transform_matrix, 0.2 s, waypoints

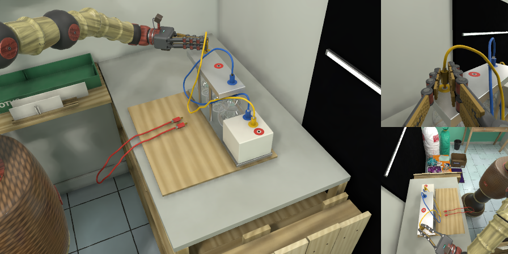R 876 268 1101, 68 -73 -2, -73 -68 0, 15. Camera 241 -734 1773, 36 64 -68, 85 -53 -6
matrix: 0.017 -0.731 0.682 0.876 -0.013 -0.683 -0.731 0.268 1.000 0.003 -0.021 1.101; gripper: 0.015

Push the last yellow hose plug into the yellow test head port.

matrix: 0.018 -0.730 0.683 0.877 -0.013 -0.683 -0.730 0.267 1.000 0.004 -0.021 1.097; gripper: 0.000
